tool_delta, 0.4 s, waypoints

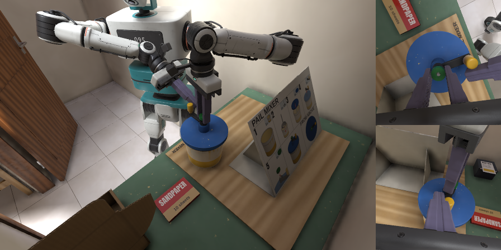R -3 421 539, 65 53 -54, -64 0 -76, 0. L 23 430 476, 1 100 0, -45 1 89, 28. Camera 657, -5 70 71, 100 7 0

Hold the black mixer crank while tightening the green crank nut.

R500504500499500500501 L499501501499501503472
